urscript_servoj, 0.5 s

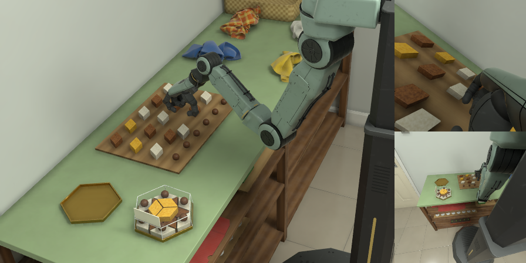R joints 23 19 102 11 -86 -15, 646 -174 837, 0 0 -100, 100 -8 0, 29, tips 22 23 129, 22 90 131, 8 52 89, -13 48 80. Torso joints 582. Base. Camera -228 1336 1996, 39 -72 -58, -90 -42 -8
servoj([0.3954, 0.3289, 1.7824, 0.1909, -1.4951, -0.2689])
rq_move(190)
set_thumb([0.022, 0.023, 0.129])
set_index([0.022, 0.090, 0.131])
set_middle([0.008, 0.052, 0.089])
set_ring([-0.013, 0.048, 0.080])
set_torso([0.582])
set_base([0.000, 0.000, 0.0000])

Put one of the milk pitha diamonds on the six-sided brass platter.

servoj([0.2768, 0.2191, 1.9439, 0.0483, -1.5214, -0.0676])
rq_move(195)
set_thumb([0.022, 0.025, 0.129])
set_index([0.022, 0.088, 0.131])
set_middle([0.008, 0.052, 0.090])
set_ring([-0.014, 0.048, 0.080])
set_base([0.000, 0.000, -0.0003])
